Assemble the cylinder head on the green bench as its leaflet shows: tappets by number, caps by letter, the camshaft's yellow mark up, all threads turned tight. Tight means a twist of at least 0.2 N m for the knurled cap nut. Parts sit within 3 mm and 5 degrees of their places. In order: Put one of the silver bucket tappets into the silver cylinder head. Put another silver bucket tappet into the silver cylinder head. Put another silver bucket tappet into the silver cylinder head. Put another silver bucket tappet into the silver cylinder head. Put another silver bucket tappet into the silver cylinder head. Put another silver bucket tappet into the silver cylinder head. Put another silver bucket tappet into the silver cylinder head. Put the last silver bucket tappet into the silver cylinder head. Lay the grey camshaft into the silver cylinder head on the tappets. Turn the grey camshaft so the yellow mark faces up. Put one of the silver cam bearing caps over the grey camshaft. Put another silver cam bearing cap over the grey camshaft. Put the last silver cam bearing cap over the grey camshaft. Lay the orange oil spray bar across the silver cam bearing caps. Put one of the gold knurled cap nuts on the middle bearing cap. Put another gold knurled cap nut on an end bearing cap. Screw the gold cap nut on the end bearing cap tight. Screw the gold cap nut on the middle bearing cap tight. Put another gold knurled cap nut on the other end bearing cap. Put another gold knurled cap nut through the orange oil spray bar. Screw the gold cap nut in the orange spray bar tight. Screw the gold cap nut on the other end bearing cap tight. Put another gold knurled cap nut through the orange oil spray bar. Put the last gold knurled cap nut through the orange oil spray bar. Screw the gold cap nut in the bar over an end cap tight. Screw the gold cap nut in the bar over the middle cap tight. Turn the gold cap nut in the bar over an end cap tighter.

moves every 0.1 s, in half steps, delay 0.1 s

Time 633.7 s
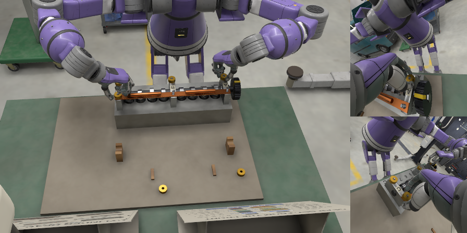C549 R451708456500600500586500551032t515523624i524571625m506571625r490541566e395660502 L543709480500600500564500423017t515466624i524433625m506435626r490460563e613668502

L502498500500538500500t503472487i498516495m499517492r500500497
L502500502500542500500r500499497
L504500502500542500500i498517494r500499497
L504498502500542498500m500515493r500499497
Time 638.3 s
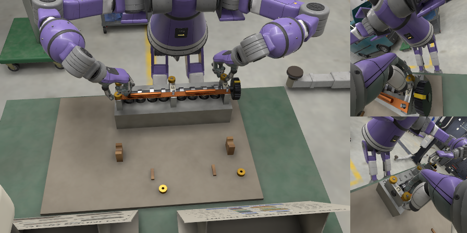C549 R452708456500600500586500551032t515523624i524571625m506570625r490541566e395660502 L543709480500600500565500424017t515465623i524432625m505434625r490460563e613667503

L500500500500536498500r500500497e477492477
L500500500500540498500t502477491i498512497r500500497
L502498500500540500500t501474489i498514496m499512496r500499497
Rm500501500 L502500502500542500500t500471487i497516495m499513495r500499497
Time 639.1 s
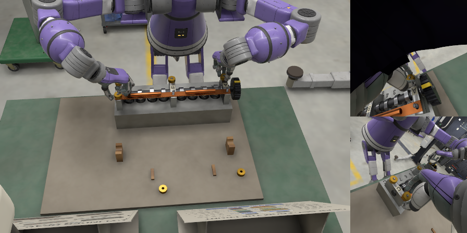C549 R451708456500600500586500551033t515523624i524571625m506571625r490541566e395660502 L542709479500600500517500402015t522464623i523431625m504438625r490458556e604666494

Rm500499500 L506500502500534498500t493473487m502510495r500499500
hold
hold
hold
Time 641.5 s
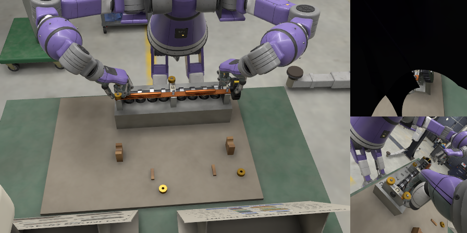C549 R451708455500600500593500536019t515530624i524564625m506563624r490542557e393661506 L545701457500600501564501423035t515478624i524428625m506428625r490459566e601662493

L505512460498462500500
L505518458498462500500
L505520458498460500500
L505520458500462500500
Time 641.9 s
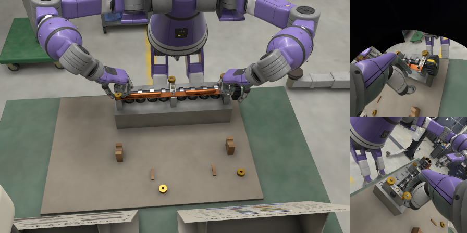C549 R451708455500600500593500536019t515530624i523564625m506563624r490543556e393661506 L546704449500600501582500443035t515478624i524428625m506428625r490459566e602663493

L505520458500462500500e504506504
L505520458498462500500e504504502
L505518460498462500500e504502502
L505518460498462500500e504506502
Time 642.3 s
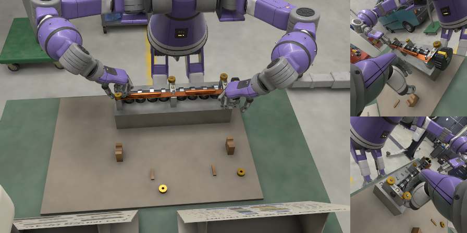C549 R451708455500600500593500536019t515530624i523564625m506563624r490543556e393661506 L547708440500600501595500468035t515478624i524428625m506428625r490459566e602665493

L505520458498462500500e502506500
L505522458500462500500e500504500
L505518458500462500500
L505518458498460500500
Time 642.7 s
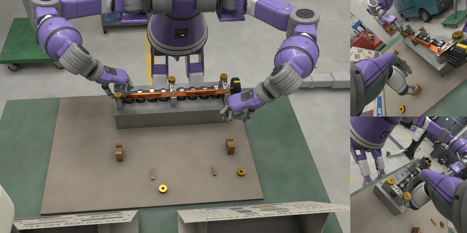C549 R451708455500600500593500536019t515530624i523564625m506563624r490543556e393661506 L548712431500600501600500495035t515478624i524428625m506428625r490459566e602666493

L505520460498462500500
L505520458498462500500
L505520458500462500500
L505520458500462500500
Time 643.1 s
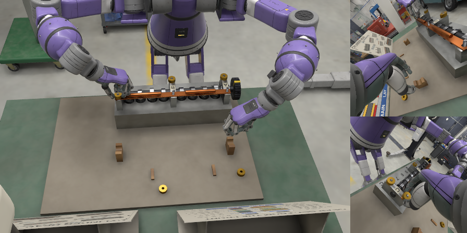C549 R451708455500600500593500536019t515530624i523564625m506563624r490543556e393661506 L549716423500600500597500523035t515478624i524428625m506428625r490459566e602667492

L505518460498462500500
L503520460498462500500e494494496
L505520458498462500500
L505518458500462500500
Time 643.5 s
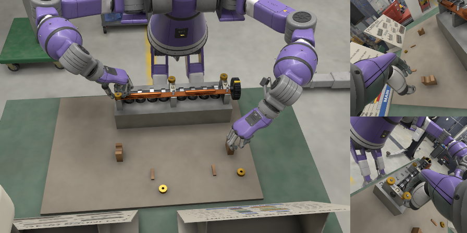C549 R451708455500600500593500536019t515529624i523564625m506563624r490543556e393661506 L550720414500600501587500549035t515478624i524428625m506428625r490459566e600668491

L505518458498462500500
L503520460498462500500
L505520460498462500500
Rt500507499 L505524460500464500500
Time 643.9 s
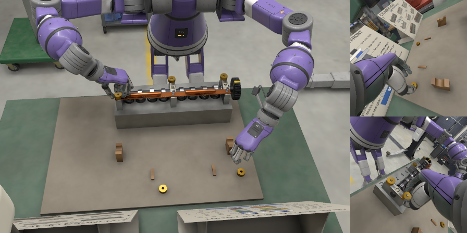C549 R451708455500600500593500536019t515530624i523564625m506563624r490543556e393661506 L551724405499600500571500571035t515478624i524428625m506428625r490459566e597667489

L503536472500474498500
L502542486500486498500e488512492
L502530496e494506496
L500512498
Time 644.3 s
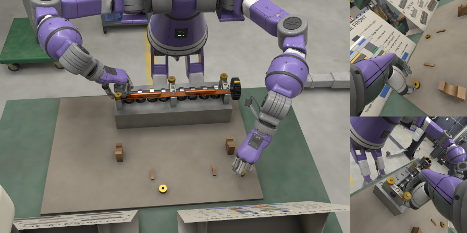C549 R451708455500600500593500536019t515530624i523564625m506563624r490543556e393661506 L552731400500600501558499581035t515478624i524428625m506428625r490459566e594669487

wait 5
R498500500
hold
hold
hold
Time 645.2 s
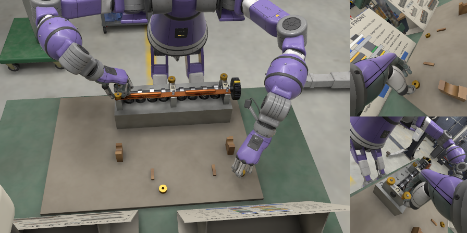C549 R451708456500600500593500536020t515529624i524565626m506564624r490543556e393661506 L552732400500600500559500581035t515478624i524428625m506428625r490459566e593669486

Rt500503499i500497499
Rt500499500i500499500m500499500
Ri500501500m500501500
Rt500498500i500502500m500502500
Rt500498500i500503500m500503500
Rt500497500i500503500m500503500
hold
Rr500498504
Rr500498506
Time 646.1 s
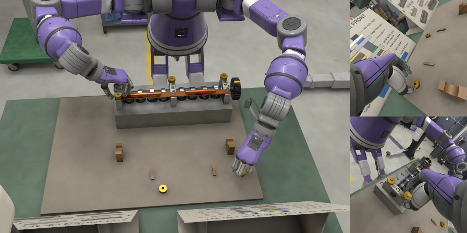C549 R451708455500600500593500536027t514526624i524569626m506568624r490543556e393661506 L552732400500600500559500581035t515478624i524428625m506428625r490459566e593669486

R500498500t501499500m500501501r500498507
Rt501505500i500494500m500496501r500499506
Rm500491501
Ri500494500m500495500
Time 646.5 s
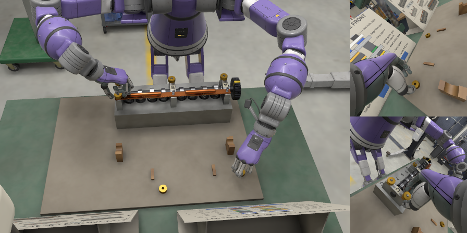C549 R451708455500600500593500536023t515528624i524566626m506566626r490540565e393661506 L552732400500600500559500581035t515478624i524428625m506428625r490459566e593669486

Rt500504500i500499499m500499499
R498500500t501511497i499493498m500494497r500501499
Rt502523492i498487496m499488495r500500497
Rt504532486i497481494m499482492
Rr500500497
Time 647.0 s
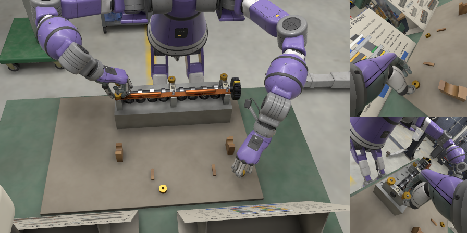C549 R451708456500600500593500536017t515531624i524564626m506564625r490540564e393661506 L552732400500600500559500581035t515478624i524428625m506428625r490459566e593669486

R500500500500508500500i497482493r500500497
R500500500500524500500m499483492
R500498502500536500500r500501497
R500498502500540500500
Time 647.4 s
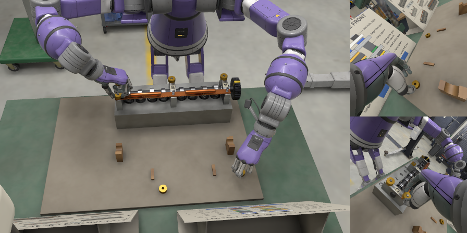C549 R451708456500600500596500529016t515532624i525563625m506563625r490540561e392661507 L552732400500600500559500581035t515478624i524428625m506428625r490459566e593669486

R500500500500540500500t504531486r500501497
R500500502500540500500
R500498502500540500500
R500498502500540500500r500501499
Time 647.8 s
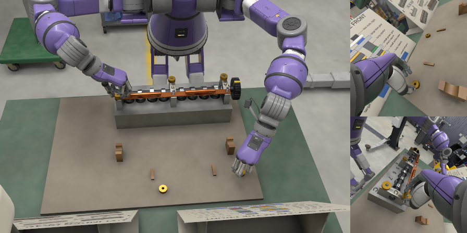C549 R451708456500600501600500501016t515531624i525563625m506562625r490541557e388663514 L552732400500600500559500581035t515478624i524428625m506428625r490459566e593669486

R500498500500540500500
R500500502498540500500
R500498502498532500500
hold
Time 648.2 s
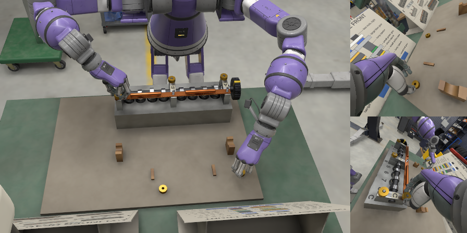C549 R451708456500600500596500472016t515531624i525563625m506562625r490542557e385665520 L552732400500600500559500581035t515478624i524428625m506428625r490459566e593669486

hold
R502498500500500500500
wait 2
Rt502517495i498491498m500492497 L502510502
Rt500501500i500500501m500499500 L504522504498500500500
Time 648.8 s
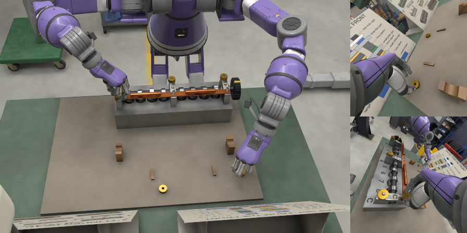C549 R451708456500600500594500465016t515531624i525562625m506562625r490542557e385666521 L552732400500600500559500581035t515478624i524428625m506428625r490459566e593669486

R500500500t500499500i500501500m500501500 L504532504
R500500500t500499499i500502499m500502499 L502534502
Rt500499499i500502499m500502499 L500530500
R500500500500492500500t500498500i500503500m500503500 L500522500t500498500i500503500m500502500
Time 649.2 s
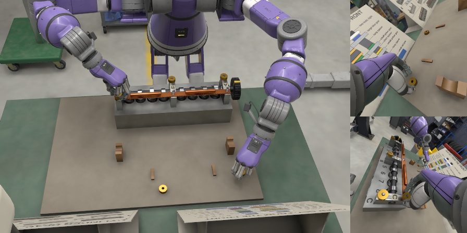C549 R451708456500600500594500465021t514528624i525564626m506564625r490542557e385666521 L552738401500600500559500581035t515478624i524428625m506428625r490459566e594672487

R500500500500454500500t500495500i500504500m500505500r500499503 L500514502t500492500i500508500m500508500
R498502500502412500500t501497500i499503500m500503500r500499505e528472441 Lt500497500i500503500m500502500
R500502496502388500500m500502500r500499505 Lt500495499i500502499m500502499r500500499
R502500496500384500500r500499506 Lt500499500i500502500m500501500r500501500
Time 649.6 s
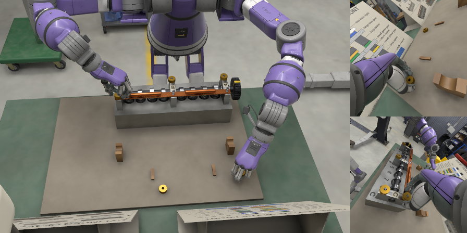C549 R451708456500600500600500496029t515525624i524568625m506569625r490541559e387664515 L552741401500600499559500581025t515473624i524434625m506434625r490459566e594674486

R502502498500384500500 Lt500497500i500504500m500504500
R502500498500382500500e567482414 Lm500503501r500500501
R502500498502382500500r500500502 Lt500497500i500504500m500504500
R502500500502384502500e566484436 Lt500498500i500501500m500500499
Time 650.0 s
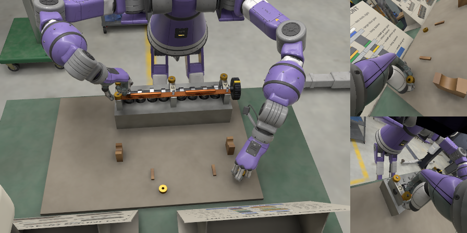C549 R451708455500600499570500571029t515525624i524569625m506569625r490540565e399660497 L552741401500600499559500581021t515472624i524436625m506435625r490460566e594674486

R502502500500384502500 Lt500494499i499502499m500502499r500500498
R500500500500390502500t500501500i500498500m500498500e555466464 L500496500t501489497i499504498m500503498r500500497
R500500500500418502500t500504500i500495500m500496500 L500480500r500500497
R500498500500456502500m500496500 L500460506i499506499m500505499r500500497e508470506
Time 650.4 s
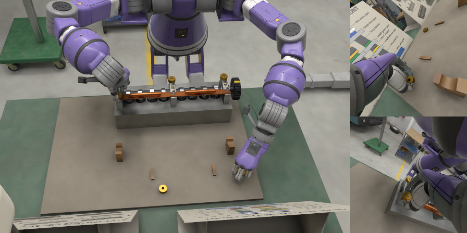C549 R451709455501600500496500600028t515525624i524568625m506569625r490540566e411656486 L552741401500600500559500581019t515471624i524436625m506436625r490460564e594674486

R498500500500524502500i500501500m500496500e494496506 L497442532r500500497
R496500500500582502500t500503501i500501500m500496500 L490434562t500491498r500500497
R498500500498612502500m501500500e451506539 L489432584r500500497
R498502500500616500500t500503500m500500499 L487438594
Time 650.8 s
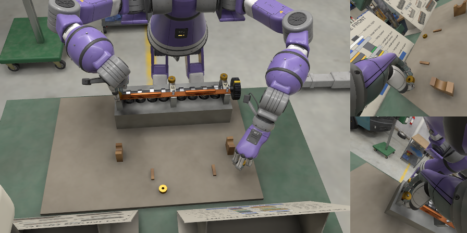C549 R451708455500600500504500600023t515529624i524567626m506566626r490540566e411654487 L552730407500600499559501581018t516470624i524437625m506436625r490460561e599665491

R498500500500620500500i500497499m500497499r500500499e436508562 L487438600r500499497
R498500500500618500500t501507498i499495499m499492498r500500497 L487444600
R500500498498618500500t501510496i499494498m499488496 L487440600e540454563
R502500494498616498500t501510497i499496499r500500497 L487442598r500499499e540472561
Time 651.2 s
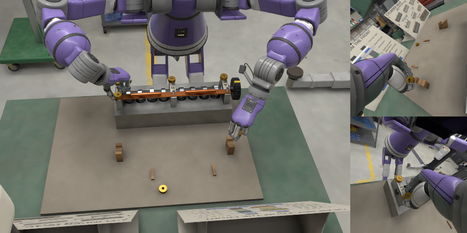C549 R450708456498600501575500566024t515530625i524565625m509572628r490540565e399656499 L549717427500600498559501581019t515470624i523437625m506437625r490459557e610653503

R504500488496592498500t501510497i500497499m496485495r500500497e452530569 L487442596e540490559
R505500482494560498500t501508498e471524545 L489444594e538502555
R505500476494532498500t500505499i500499500r500500497 L489446590e534504551
R503500474r500501497 L489452584e527508543
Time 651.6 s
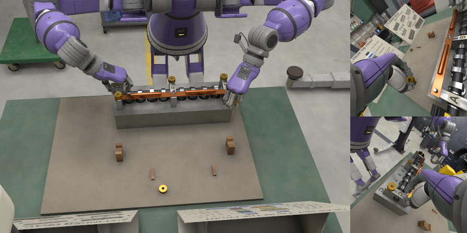C549 R450708459499600503599500511014t516536623i523560624m512571627r490540561e389661512 L546705449500600498558501581019t515470624i523437625m506437625r490458556e618650516

L490484564e523518529
Rt499504499i500499500m494487496r500501497 L495516540
L498528514
Ri500499500r500501498 L500522498
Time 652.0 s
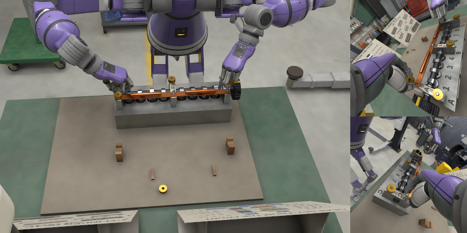C549 R451708459500600503600500507012t517538622i523560624m512570627r490541558e388662513 L544700464500600498559501581019t515470624i523437625m506437625r490458556e622653522

Ri500499500m494486496r500501499
Rt499504499r500501499
Ri500499500
Rt499505498i500499500
Rt498493502i501503502m494491497r500498507
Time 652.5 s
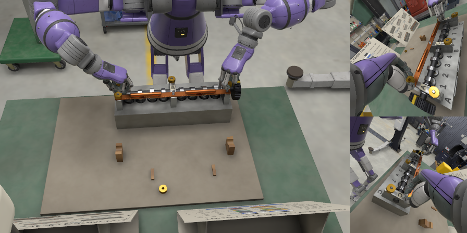C549 R451708459500600503600500507011t517538623i523558624m513569628r490543556e388662513 L544703465500600499559501581019t515470624i523437625m506437625r490458556e623654522

Rt497492502m493489496
Rt497492502m493488495 L500504490
Rm492486495r500499505 L500506488
Rt500501500m492485494 L502506486
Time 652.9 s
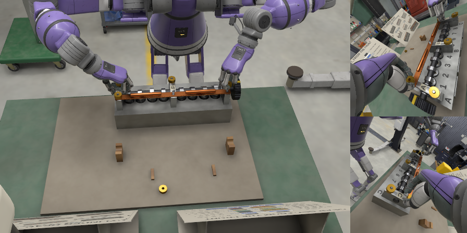C549 R451708459500600503600500507019t514530625i524561626m513569628r490541563e388662513 L543703464500600499559501581019t515470624i523437625m506437625r490458556e623654522

Rm492483493
Rm493482492
Rm493481492
Rm494480491
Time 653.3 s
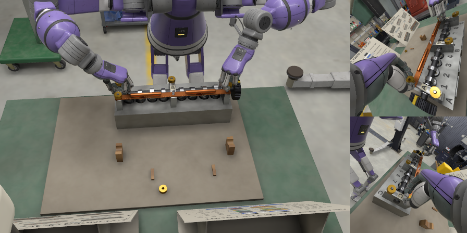C549 R451708460500600504600500508018t515532625i524561626m510568627r490540566e388662513 L544703464500600499559501581019t515470624i523437625m506437625r490458556e622654522

Rt500495500i500505500m494484491
Rt500493500i500508500m494488491
Rm494488491
Rm494488491
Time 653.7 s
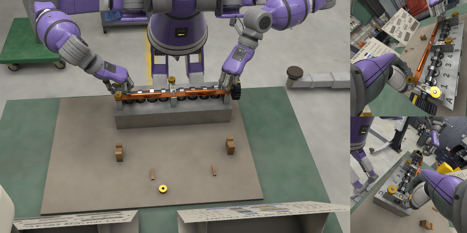C549 R451709460500600504600500508025t515527625i524567626m508568626r490540566e388662513 L544703464500600499559501581019t515470624i523437625m506437625r490458556e622654522

hold
hold
Rm495487493
R497492462490504500500
Rt500506500i500494500m498492499
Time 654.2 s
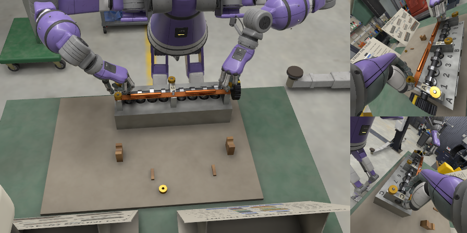C549 R451709461500600504600500508029t515525625i524569626m506569624r490540566e388662513 L544703464500600499559501581019t515470624i523437625m506437625r490458556e622654522

R497492462490506498500m500490500
Rt500506500i500493500m500490500
R499496470t500505500i500494500m497491499
Rt501503499i499497499m495492497
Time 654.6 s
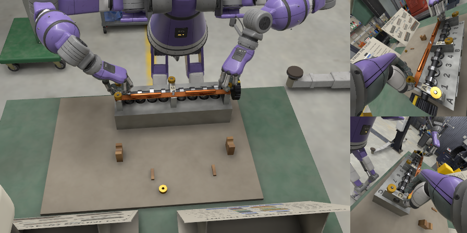C549 R451708459500600503600500510019t515531625i524562626m512569628r490540566e389661513 L544703463500600499559501581019t515470624i523437625m506437625r490458556e622654522

Rt501513496i499493498m494486495r500501498
R501500476494514500500t502521492i498489496m494481492r500500497
R501500476494528500500t502524490i498488496m494478491
R499500474494540500500t501518492m494479491r500500497
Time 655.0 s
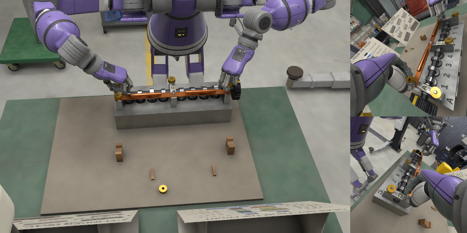C549 R451708459500600503600500505003t517543621i523553623m511568628r490540564e388662513 L544703464500600499559501581019t515470624i523437625m506437625r490458556e622654522

R497498474492546500500t500510496i499495498m494482493r500500497
R495498472492548500500t498488504i501505501m495492497r500500503
R493498470492548500500i501505502m494491497r500500505
R491498468492548500500m494490496
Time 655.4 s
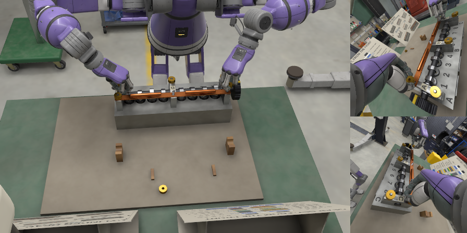C549 R452708460500600504598501478004t516542622i523556624m512566627r490540563e386664518 L544703464500600499559501581019t515470624i523437625m506437625r490458556e623654522

R491500466492548502500i500501501m493489496
R496504484498546502500
R496502496496542500500t494502500m498489496
R494500498496536500500t493504499i500499499m499489496
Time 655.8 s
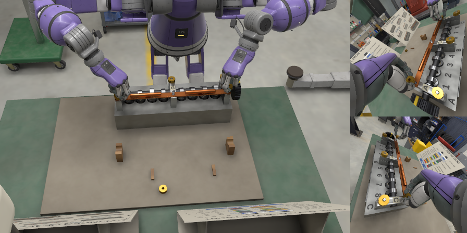C549 R452708456500600501586501449015t520531625i524560626m506564627r490540566e384666522 L544704463500600500559500581019t515470624i523437625m506437625r490458556e623654522

Rt493505499m499488495
Rt494506499i500499499m500486495
Rt493507498m500486494
Rt496507498i500498499m501491496
Rt498504499i500499500m500495498 L496502500
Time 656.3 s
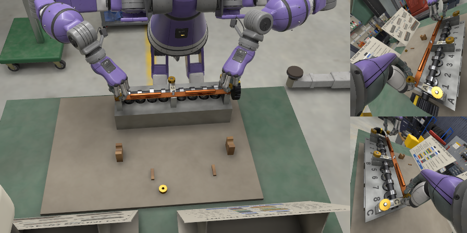C549 R452708456501600500580500440015t517531625i524559625m505564627r490540566e383667525 L544704463500600499559500581019t515470624i523437625m506437625r490458556e622654522

Rt499500500i500500501m500499500 L496504504
R494502496t500498500i500501500m499500500 L496506506502500500500
Rt499497500i500502499m499500499 L498506504
Rt499497500i499502499m499501499 L498508500
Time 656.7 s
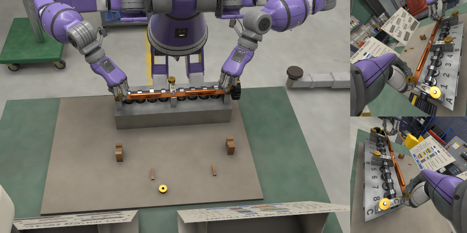C549 R451708456501600500580500440018t518530625i524561626m505566628r490540566e383667525 L543704464500600500559500581019t515470624i523437625m506437625r490458556e623654522

Rt499497500i499502500m500502499 L500508500
R498492498t499496500i499504500m500504500 L500508500
R502472494500502500500t499492499i500510500m501507499
R513462476500504500500t498494499i500510500m501505499
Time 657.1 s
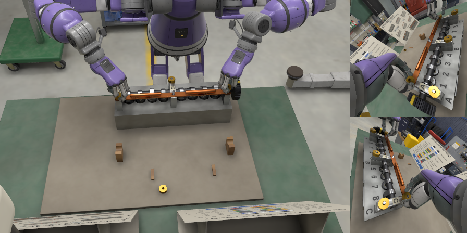C549 R451707456500600500580500439026t517526625i524566625m505569627r490540566e383667525 L543706464500600500559500581019t515470624i523437625m506437625r490458556e623655522

R532474443500508500500t498497499i500505500m501502499e524466441
R547498415500510500500e539466415
R553522404500512500500e545472413
R553534402500512500500i500499500e555474410
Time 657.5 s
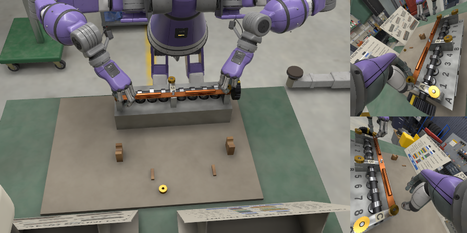C549 R458703443500600501576500435036t515521624i524573625m506573626r490540566e388661515 L543706464500600500559500581019t515471624i523437625m506437625r490458556e623655521

R553538404498512500500
R551540404498512500500
R553540402498512500500
R553540402498512500500m501499500
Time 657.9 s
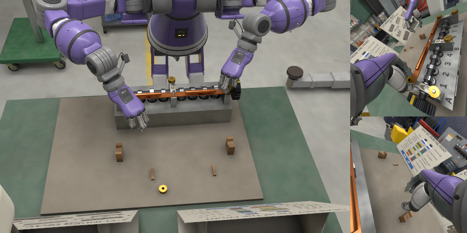C549 R469711424500600501570501429036t515522624i524572625m506573626r490540566e400658497 L543706464500600500559500581019t515471624i523437625m506437625r490458556e623655521

R551540404498512500500e578508432
R551540402498514500500e586512431
R551538402498514500500e594522437 L500500500500500502500
R551540404498512500500e600532443
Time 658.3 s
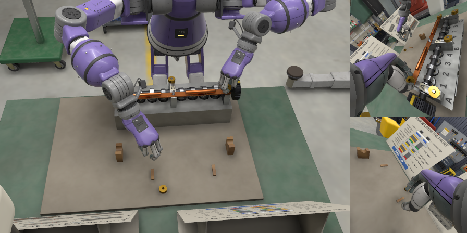C549 R480719404500600502564501423035t515522624i524572625m507572626r490540566e417660481 L543706464500600500559500581019t515471624i523437625m506437625r490458556e623655521

R549540406496512500500e608542447 Lt502490497i500504499m499505498r500499499
R542548423496510502500
R525548453
R509542480498504500500
